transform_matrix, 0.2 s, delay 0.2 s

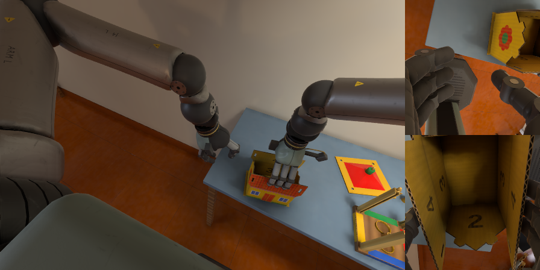R 513 -63 151, 0 0 -100, -98 -17 0, 100, tips 0 -61 145, 23 57 147, 0 57 147, -23 57 147. L 448 120 210, 22 -23 -95, 19 -94 27, 40, tips 0 30 145, 23 -27 146, 0 -28 146, -23 -27 146. Base. Camera 125 34 703, 58 27 -77, 43 -90 0
right matrix: 0.173 -0.985 -0.003 0.513 -0.985 -0.173 -0.004 -0.063 0.004 0.004 -1.000 0.151; gripper: 0.100; thumb: 0.000 -0.061 0.145; index: 0.023 0.057 0.147; middle: 0.000 0.057 0.147; ring: -0.023 0.057 0.147
left matrix: 0.958 0.186 0.217 0.448 0.235 -0.945 -0.228 0.120 0.162 0.269 -0.949 0.210; gripper: 0.040; thumb: 0.000 0.030 0.145; index: 0.023 -0.027 0.146; middle: 0.000 -0.028 0.146; ring: -0.023 -0.027 0.146
base: 0.000 0.000 0.000

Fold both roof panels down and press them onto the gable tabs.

right matrix: 0.173 -0.985 -0.002 0.513 -0.985 -0.173 -0.005 -0.063 0.004 0.003 -1.000 0.147; gripper: 0.060; thumb: 0.000 -0.029 0.146; index: 0.023 0.044 0.148; middle: 0.000 0.044 0.148; ring: -0.023 0.044 0.148
left matrix: 0.958 0.186 0.217 0.448 0.235 -0.945 -0.228 0.121 0.163 0.269 -0.949 0.210; thumb: 0.000 0.030 0.144; index: 0.023 -0.028 0.146; middle: 0.000 -0.027 0.146
